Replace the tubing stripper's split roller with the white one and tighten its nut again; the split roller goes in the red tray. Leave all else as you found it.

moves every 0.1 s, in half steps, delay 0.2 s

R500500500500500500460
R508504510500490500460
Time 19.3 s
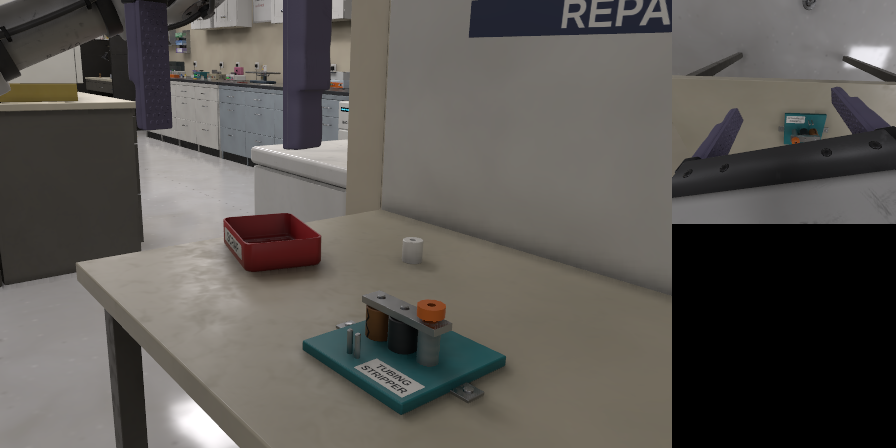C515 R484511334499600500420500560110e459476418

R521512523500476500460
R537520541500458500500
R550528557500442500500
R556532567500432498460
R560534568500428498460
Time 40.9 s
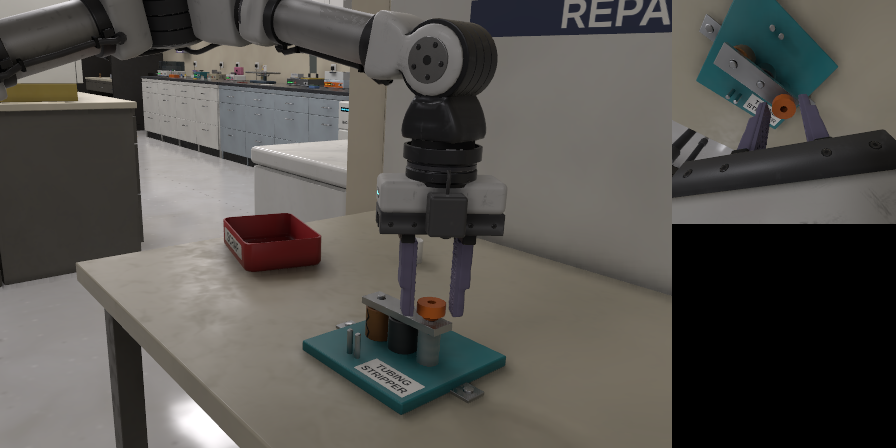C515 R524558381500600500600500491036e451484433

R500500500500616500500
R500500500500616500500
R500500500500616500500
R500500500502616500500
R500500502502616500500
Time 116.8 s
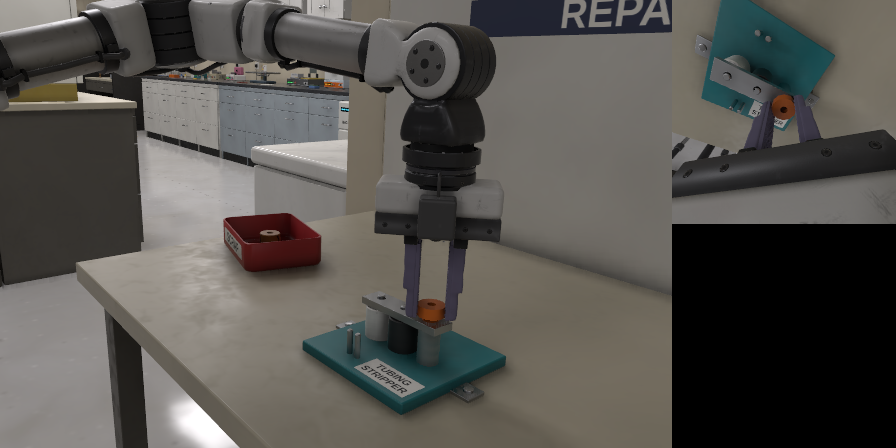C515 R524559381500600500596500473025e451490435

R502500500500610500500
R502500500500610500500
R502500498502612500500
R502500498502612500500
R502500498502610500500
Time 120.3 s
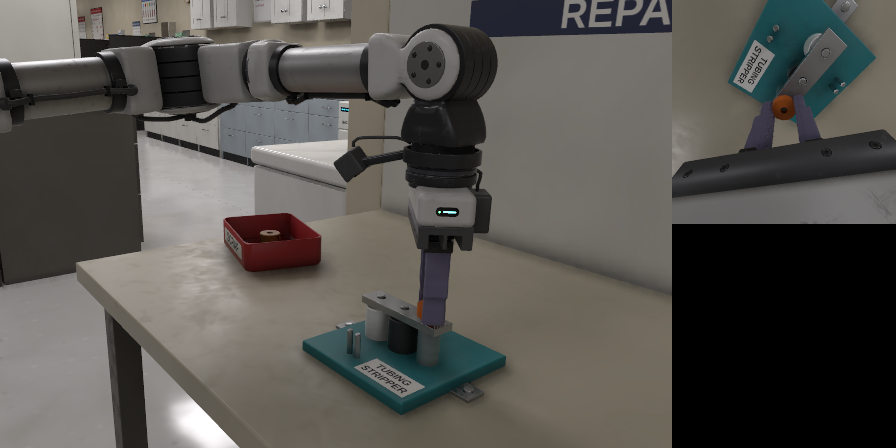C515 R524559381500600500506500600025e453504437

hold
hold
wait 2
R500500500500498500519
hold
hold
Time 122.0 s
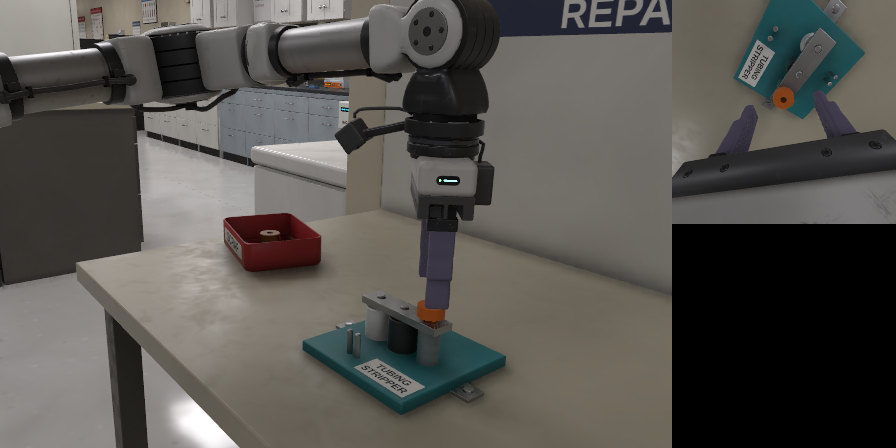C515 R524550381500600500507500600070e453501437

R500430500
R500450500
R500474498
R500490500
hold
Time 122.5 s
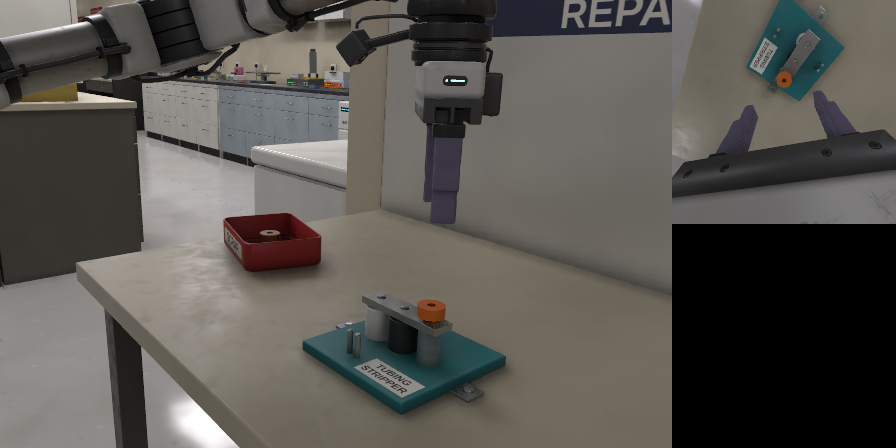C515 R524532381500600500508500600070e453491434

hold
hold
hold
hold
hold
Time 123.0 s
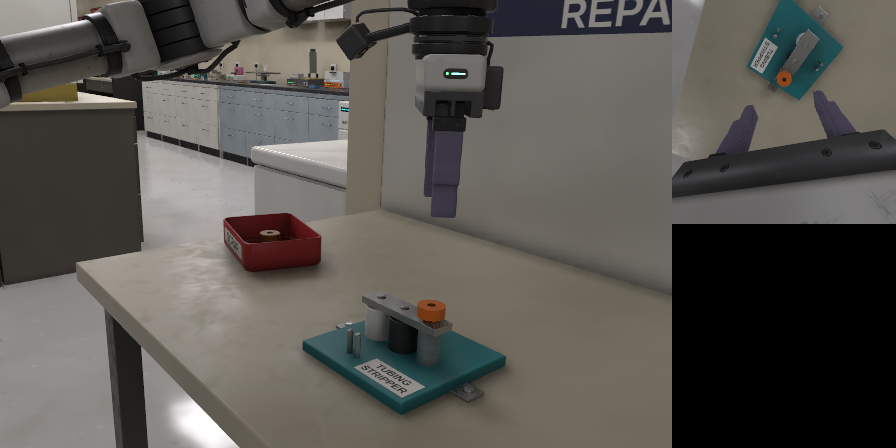C515 R524532381500600500507500600070e453490434

hold
hold
hold
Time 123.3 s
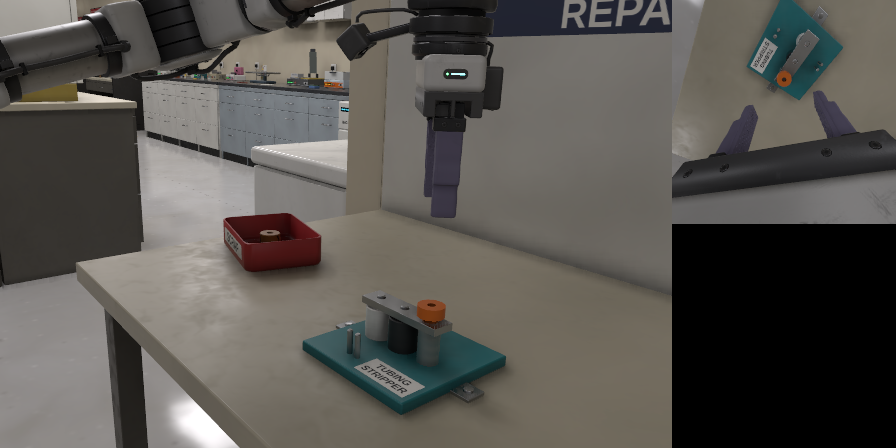C515 R524532381500600500507500600070e453490434

hold
hold
hold
hold
hold
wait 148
done
